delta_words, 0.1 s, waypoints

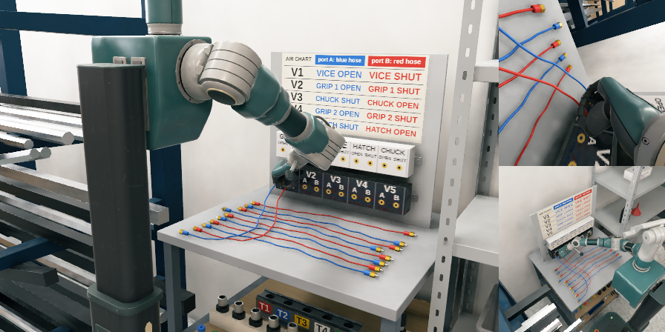R 134 492 1553, 28 85 44, -85 1 52, 0, tips 19 39 106, 20 51 108, 7 46 62, -10 43 56, -22 42 50. Base. Camera 562, 0 26 97, 100 0 0

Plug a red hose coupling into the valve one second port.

R right 7 up 1 away 6 tipaway 0 open 1t501520487i504482486m500500500r500500500l500500500 B500500500
